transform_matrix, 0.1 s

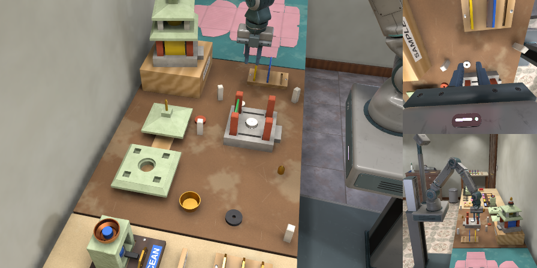R 491 -190 153, 0 1 -100, -100 -5 0, 25. Base. Camera 383 860 873, 18 -67 -72, -96 -26 0
matrix: 0.051 -0.999 0.001 0.491 -0.999 -0.051 0.006 -0.190 -0.006 -0.002 -1.000 0.153; gripper: 0.025
base: 0.000 0.000 0.000

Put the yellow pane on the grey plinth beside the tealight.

matrix: 0.050 -0.999 0.002 0.488 -0.999 -0.050 0.003 -0.250 -0.003 -0.002 -1.000 0.154
